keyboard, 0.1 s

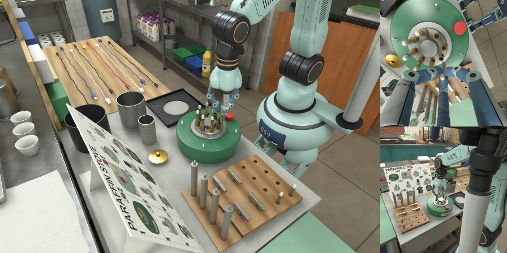R 104 457 630, 1 100 -1, 87 -1 -49, 5, tips 0 -12 145, 8 5 144, -9 5 144. Base. Camera 627, 0 64 77, 100 0 0

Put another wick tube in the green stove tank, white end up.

> a1 f2 w1 x5
